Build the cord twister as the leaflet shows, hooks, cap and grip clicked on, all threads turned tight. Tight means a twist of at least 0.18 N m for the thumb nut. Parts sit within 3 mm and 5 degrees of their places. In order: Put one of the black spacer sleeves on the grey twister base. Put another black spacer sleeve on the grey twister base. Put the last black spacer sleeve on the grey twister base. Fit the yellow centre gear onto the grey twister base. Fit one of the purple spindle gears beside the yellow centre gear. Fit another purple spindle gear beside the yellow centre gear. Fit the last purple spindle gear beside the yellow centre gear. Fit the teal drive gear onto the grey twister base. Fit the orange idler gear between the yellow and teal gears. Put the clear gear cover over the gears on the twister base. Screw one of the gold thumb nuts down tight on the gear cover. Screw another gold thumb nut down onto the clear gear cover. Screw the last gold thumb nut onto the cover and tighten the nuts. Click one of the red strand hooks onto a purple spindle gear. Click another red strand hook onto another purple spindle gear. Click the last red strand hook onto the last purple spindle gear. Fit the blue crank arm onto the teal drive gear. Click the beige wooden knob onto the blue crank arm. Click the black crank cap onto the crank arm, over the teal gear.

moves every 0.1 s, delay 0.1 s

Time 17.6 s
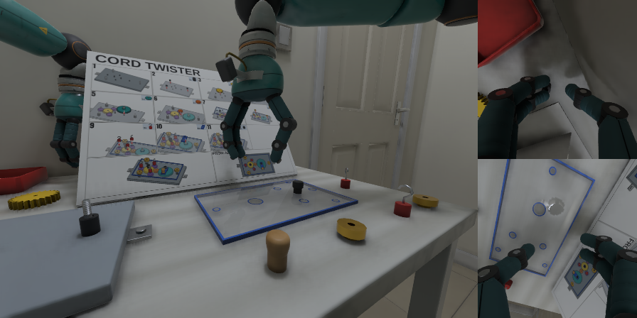C509 R506509324500600500420500560060t500461645i512538647m488538647e581451316 L410517352500600499507501600020t500519646i512482647m488482647e390448281 E489509

hold
hold
hold
L503499495500490500500
L506498491500480500500e497491494
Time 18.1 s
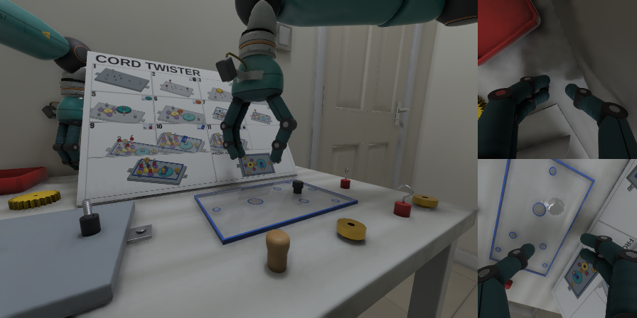C509 R506509324500600500420500560060t500461645i512538647m488538647e581451316 L411518353500600500507500600020t500519646i512482647m488482647e390449282 E489509

L508499489500475500500e497491494
L508501490500477500500e497493494
L504502494500486500500
L501500498
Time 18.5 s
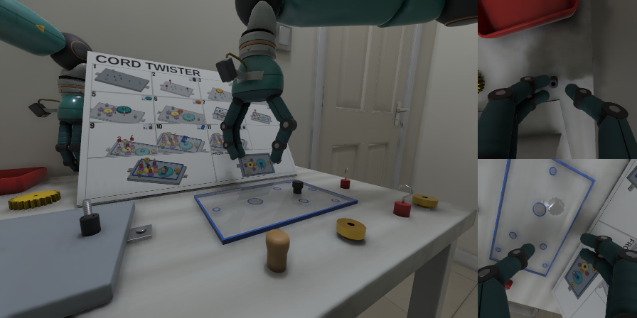C509 R506509324500600500420500560060t500461645i512538647m488538647e581451316 L413518348500600500476500597020t500519646i512482647m488482647e389446279 E489509

L500500500500499500500
hold
hold
L499505500
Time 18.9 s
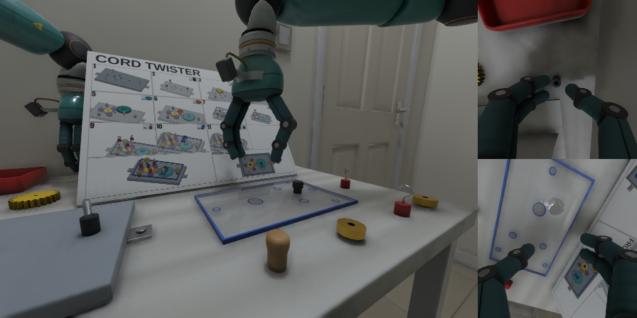C509 R506509324500600500420500560060t500461645i512538647m488538647e581451316 L414518348500600500471500596020t500519646i512482647m488482647e389445279 E489509

L498510500
L499512500
L500510500
L500506500
